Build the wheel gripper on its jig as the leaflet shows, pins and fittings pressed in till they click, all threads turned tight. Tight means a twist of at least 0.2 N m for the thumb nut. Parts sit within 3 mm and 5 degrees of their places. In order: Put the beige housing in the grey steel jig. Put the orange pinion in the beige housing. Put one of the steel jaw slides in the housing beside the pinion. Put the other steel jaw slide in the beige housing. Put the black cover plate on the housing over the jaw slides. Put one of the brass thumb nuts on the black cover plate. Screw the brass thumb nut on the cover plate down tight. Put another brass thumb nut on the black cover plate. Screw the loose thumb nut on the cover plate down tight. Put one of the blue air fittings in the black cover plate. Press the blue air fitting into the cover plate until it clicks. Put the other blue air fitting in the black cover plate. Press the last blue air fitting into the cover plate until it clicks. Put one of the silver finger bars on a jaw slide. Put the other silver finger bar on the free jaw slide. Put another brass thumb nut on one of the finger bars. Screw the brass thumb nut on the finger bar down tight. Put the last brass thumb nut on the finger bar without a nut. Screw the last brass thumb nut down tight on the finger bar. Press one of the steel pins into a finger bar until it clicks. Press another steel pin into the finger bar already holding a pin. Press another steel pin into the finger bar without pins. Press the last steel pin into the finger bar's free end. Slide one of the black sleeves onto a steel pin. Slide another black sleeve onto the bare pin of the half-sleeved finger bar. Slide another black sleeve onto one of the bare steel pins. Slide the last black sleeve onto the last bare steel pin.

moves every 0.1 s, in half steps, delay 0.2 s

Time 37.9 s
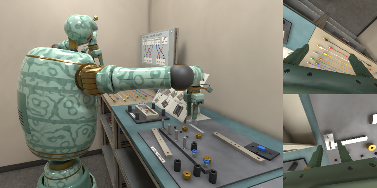C514 R563586469500600500534500406040e531523405 L421534572515598513434500575110e347502581

R499514502
R499528502
R500534500
R498530499500502500500
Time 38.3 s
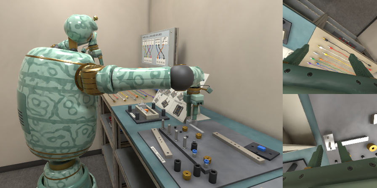C514 R563589469500600500534500406040e531525406 L421534572515598513434500575110e347502581

R498518499
hold
hold
R500498500500500500460
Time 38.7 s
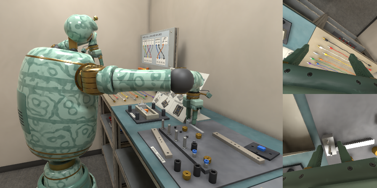C514 R563593469500600499533500406040e532527406 L421534572515598513434500575110e347502581

hold
hold
hold
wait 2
R496476499
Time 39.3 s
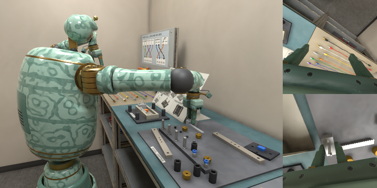C514 R563593469500600499533499406027e532527406 L421534572515598513434500575110e347502581

R494456498500498500500
R488452498501488498500
R480460498500478500500
R478474495500470500500
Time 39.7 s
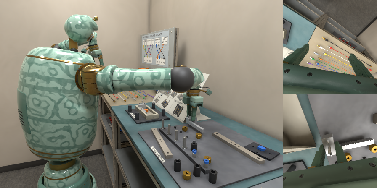C514 R562587469500600500537500407027e531524404 L422534572515598513434500575110e347502581

R477484495498464499500
R472490495498462499500
R470490497500462500500
R472490495500462500500
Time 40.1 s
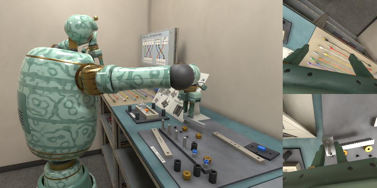C514 R557583469500600500559500419027e530522402 L422534572515598513434500575110e347502581

R472492495500462500500
R470492495500464500500
R470492495498464499500
R470492495498462499500
